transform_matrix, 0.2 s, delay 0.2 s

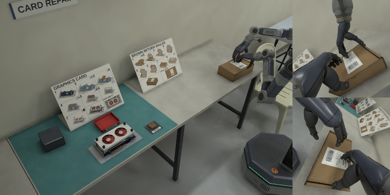R 565 7 905, -10 -11 -99, 23 96 -13, 87, tips 15 -3 125, 21 96 126, 3 103 126, -13 97 122, -28 97 106. L 482 86 925, 28 0 -96, -96 2 -28, 67, tips 14 -7 124, 21 -89 125, 4 -88 125, -13 -86 123, -27 -90 108. Base. Camera -463 1709 1988, 63 -45 -63, -59 -81 0
right matrix: -0.969 0.226 -0.100 0.565 0.236 0.965 -0.114 0.007 0.071 -0.134 -0.988 0.905; gripper: 0.087; thumb: 0.015 -0.003 0.125; index: 0.021 0.096 0.126; middle: 0.003 0.103 0.126; ring: -0.013 0.097 0.122; little: -0.028 0.097 0.106
left matrix: -0.018 -0.960 0.278 0.482 -1.000 0.019 -0.001 0.086 -0.004 -0.278 -0.961 0.925; gripper: 0.067; thumb: 0.014 -0.007 0.124; index: 0.021 -0.089 0.125; middle: 0.004 -0.088 0.125; ring: -0.013 -0.086 0.123; little: -0.027 -0.090 0.108
base: 0.000 0.000 0.000

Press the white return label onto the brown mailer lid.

right matrix: -0.969 0.226 -0.102 0.535 0.237 0.964 -0.118 0.006 0.072 -0.139 -0.988 0.905; gripper: 0.084; thumb: 0.015 -0.002 0.125; index: 0.021 0.096 0.125; middle: 0.004 0.096 0.126
left matrix: -0.143 -0.966 0.216 0.467 -0.990 0.142 -0.022 0.156 -0.010 -0.217 -0.976 0.949; gripper: 0.084; thumb: 0.015 0.003 0.124; index: 0.021 -0.097 0.125; middle: 0.004 -0.096 0.125; ring: -0.013 -0.097 0.122; little: -0.027 -0.098 0.106
